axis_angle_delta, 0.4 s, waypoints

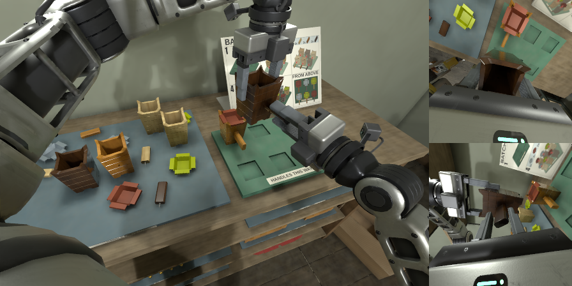R 462 64 1097, 54 84 -2, 31 -22 -92, 34. L 505 128 1116, 0 0 -100, 84 -55 0, 71. Base. Head 26 45. Camera 113 36 1338, 63 32 -71, 45 -90 0

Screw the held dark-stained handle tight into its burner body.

right position: 0.0 0.0 -0.1; rotation: -0.54 -0.84 0.01 55.7
left position: 0.0 0.0 0.1; gripper: 6.1
base: 0.0 0.0 0.0
